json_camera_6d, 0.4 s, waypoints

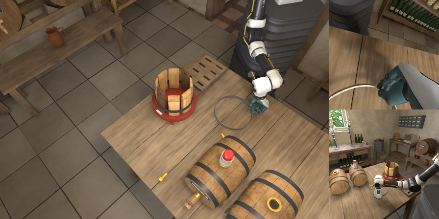R 475 -9 1272, -33 58 75, 92 0 40, 0, tips 16 38 124, 24 51 126, 3 51 125, -13 48 122, -28 49 109. Base. Camera 1909, -5 -52 -85
{"arm": {"position": [0.475, -0.009, 1.272], "rotation": [-0.230, -0.816, 0.531, 0.915, 0.004, 0.402], "gripper": 0.000, "thumb": [0.016, 0.038, 0.124], "index": [0.024, 0.051, 0.126], "middle": [0.003, 0.051, 0.125], "ring": [-0.013, 0.048, 0.122], "little": [-0.028, 0.049, 0.109]}, "base": [0.000, 0.000, 0.000]}

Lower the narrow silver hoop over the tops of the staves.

{"arm": {"position": [0.382, -0.025, 1.160], "rotation": [0.166, -0.793, 0.586, 0.908, 0.355, 0.223], "gripper": 0.000, "thumb": [0.017, 0.071, 0.107], "index": [0.019, 0.035, 0.119], "middle": [0.005, 0.042, 0.121], "ring": [-0.012, 0.046, 0.122], "little": [-0.027, 0.049, 0.109]}, "base": [0.000, 0.000, 0.000]}
